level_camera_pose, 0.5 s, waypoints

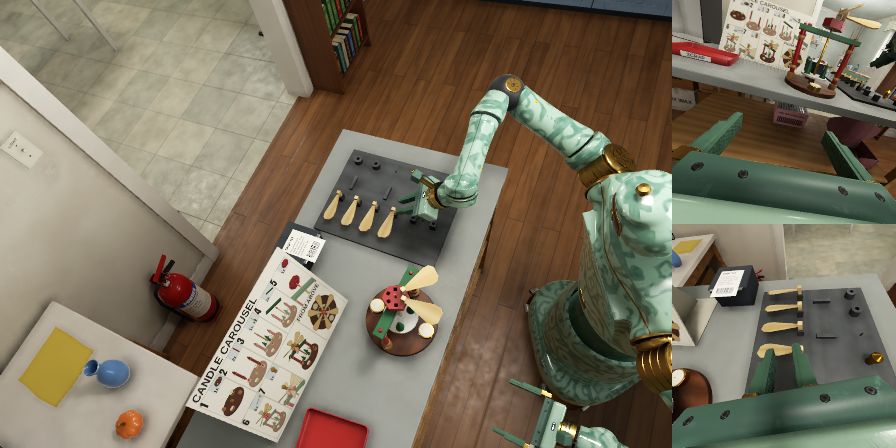R -44 1122 627, -72 65 23, 24 -7 97, 23. L 165 1246 111, -87 17 46, 46 -3 89, 110. Base. Camera 1263, -18 87 46, 98 20 0
R489780407428565523524493597023 L541812278413517546546497589110 B500500500

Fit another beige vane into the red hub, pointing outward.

R485792415435566537543492590023
